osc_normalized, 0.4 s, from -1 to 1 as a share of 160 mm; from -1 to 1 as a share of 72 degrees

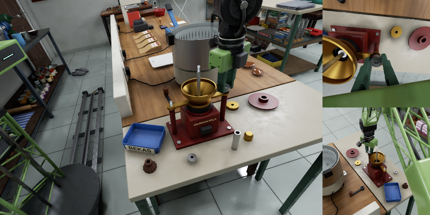R 949 -25 142, 0 0 -100, 83 55 0, 27. Base. Camera 788 -480 461, -8 78 -62, 99 0 -13

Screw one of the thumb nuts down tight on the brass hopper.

[-0.003, 0.004, -0.001, 0.000, 0.000, -0.490, 0.62, 0.000, 0.000, 0.000]
